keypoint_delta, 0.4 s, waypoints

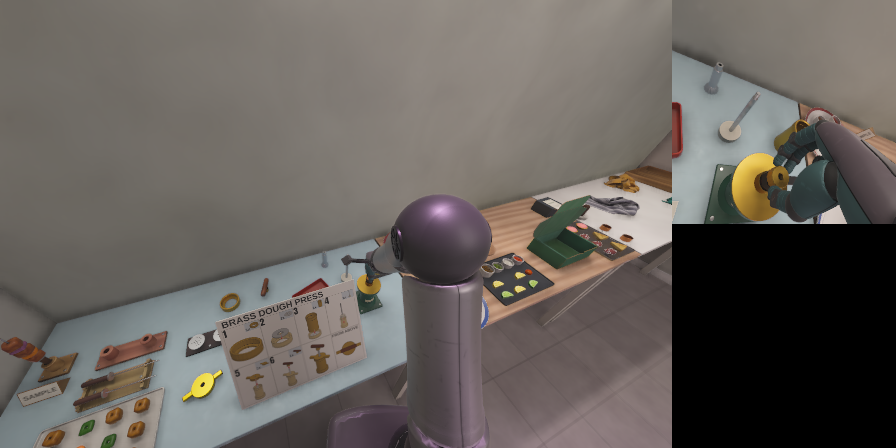R 125 658 512, 1 100 0, 7 0 100, 22, tips 15 27 124, 24 64 125, 6 63 126, -10 41 66, -21 39 60. Base. Camera 824, 0 63 77, 100 0 0

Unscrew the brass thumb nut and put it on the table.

R501500499509501519490501483t501515496i498493498m500491496r500500498l500500498 B500500500
